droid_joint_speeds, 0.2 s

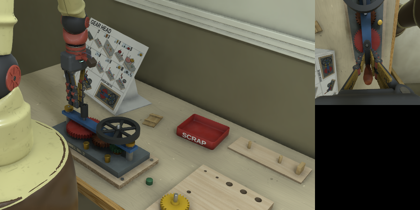R joints -21 13 37 103 -1 26 -61, 477 171 156, 0 -1 -100, -99 13 0, 17. Torso joints 378. Base. Camera -412 -665 823, 76 44 -48, 54 -84 8

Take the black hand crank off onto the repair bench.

[0.00, -0.19, -0.12, 0.08, 0.00, 0.24, -0.01, 0.93, 0.000, 0.000, 0.000, 0.00]
